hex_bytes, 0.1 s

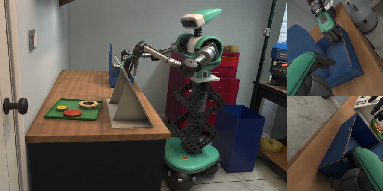R -120 444 1930, -13 99 -4, 22 -1 -98, 4, tips 16 41 122, 21 60 125, 4 61 125, -13 61 121, -27 87 110. L -57 336 1674, -13 99 -3, 37 2 -93, 96, tips 15 13 123, 21 -101 126, 4 -107 125, -12 -107 122, -28 -104 102. Base. Camera 1303, 2 28 96, 100 -8 0

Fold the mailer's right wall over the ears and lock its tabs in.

7FC7FF7F6800800800FE67F47B181A8058348137F882080D800800800800800800800800800800800800000800800800800800800800800800800800800800816803800800800
